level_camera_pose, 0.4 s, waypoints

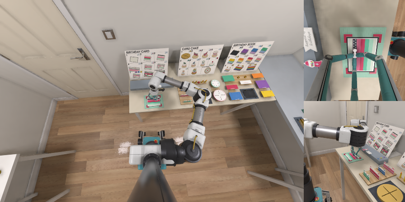R 18 961 401, 0 100 0, -42 0 -91, 8, tips 0 -9 199, 10 7 200, -9 5 199. Base. Camera 984, 0 93 36, 100 0 0
R504740350500600500458500409008t500500500i500500500m500500500 B500500500

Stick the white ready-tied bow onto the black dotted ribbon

R505741351500600500458500409000t500503499i495497498m504498499
